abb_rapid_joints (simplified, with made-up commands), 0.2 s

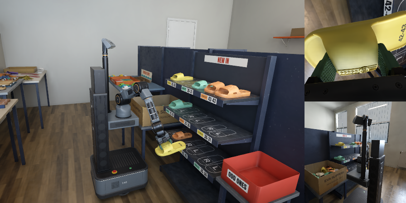R joints 74 54 92 43 36 -19, 272 -470 615, 41 2 -91, 91 -2 41, 78. Torso joints 326. Base. Camera -414 -1715 1375, 39 88 -27, 92 -40 3
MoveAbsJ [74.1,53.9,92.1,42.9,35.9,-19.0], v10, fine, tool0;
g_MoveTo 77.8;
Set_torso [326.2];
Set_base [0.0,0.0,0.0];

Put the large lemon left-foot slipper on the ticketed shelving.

MoveAbsJ [71.4,58.0,88.8,45.0,33.3,-18.5], v200, fine, tool0;
g_MoveTo 68.4;
